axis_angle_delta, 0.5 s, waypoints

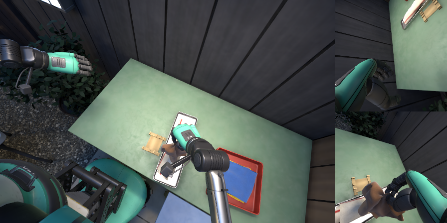R 393 -302 1005, -1 0 -100, 68 73 -1, 0, tips 15 41 123, 24 54 125, 6 54 125, -10 43 56, -22 41 51. L 468 196 1029, 43 24 -87, -46 89 1, 52, tips 15 -14 124, 21 -80 125, 4 -80 125, -13 -81 121, -27 -83 109. Base. Camera 238 -305 1560, 41 15 -90, 45 -89 5

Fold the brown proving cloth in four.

right position: -3.1 -7.1 -0.1; rotation: -0.02 0.01 -1.00 8.5; thumb: 0.2 1.1 -0.4; index: -0.2 -0.6 -0.2; middle: -0.1 -0.6 -0.3; ring: 0.0 -0.1 0.0; little: 0.0 0.0 0.0
left position: 0.0 0.0 0.0; gripper: 5.1; thumb: 0.0 0.0 0.0; index: 0.0 0.0 0.0; middle: 0.0 0.0 0.0; ring: 0.0 0.0 0.0; little: 0.0 0.0 0.0
base: 0.0 0.0 0.0
